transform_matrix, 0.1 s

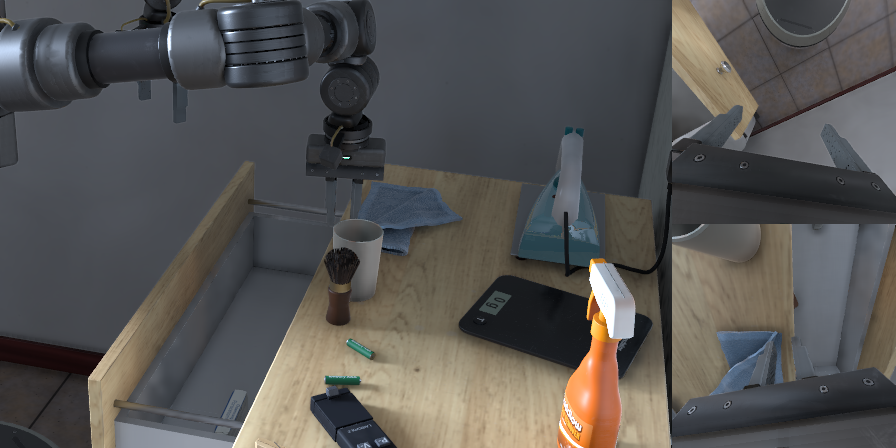R 504 -459 884, 1 1 -100, -77 64 0, 22. L 457 -9 917, 0 0 -100, 0 100 0, 110. Camera -420 -1598 1632, 56 69 -46, 80 -60 5
right matrix: -0.642 -0.766 0.009 0.504 -0.766 0.642 0.006 -0.459 -0.010 -0.003 -1.000 0.884; gripper: 0.022
left matrix: -1.000 -0.001 -0.001 0.457 -0.001 1.000 0.001 -0.009 0.001 0.001 -1.000 0.917; gripper: 0.110

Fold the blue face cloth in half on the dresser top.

right matrix: -0.724 -0.688 0.038 0.534 -0.688 0.725 0.018 -0.461 -0.040 -0.013 -0.999 0.904
left matrix: -1.000 -0.001 0.000 0.457 -0.001 1.000 0.000 -0.009 0.000 0.000 -1.000 0.917
